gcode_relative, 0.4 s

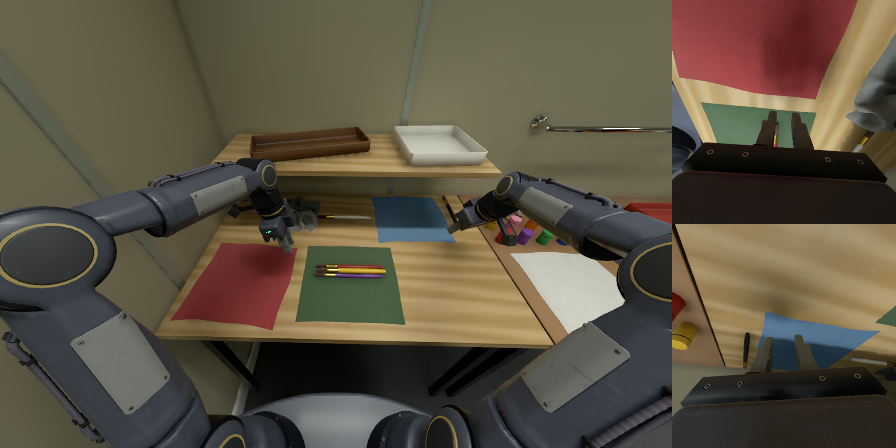R 553 -371 80, 43 11 -90, -30 95 -3, 30. L 479 132 87, 0 -17 -99, 100 -2 0, 21. Base. Head 0 42. Camera 56 -1 549, 74 0 -67, 0 -100 0

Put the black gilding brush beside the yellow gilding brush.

T1 G91 G1 X34.8 Y-42.9 Z-3.7 A3.5 B-7.9 C-12.9 S29.9
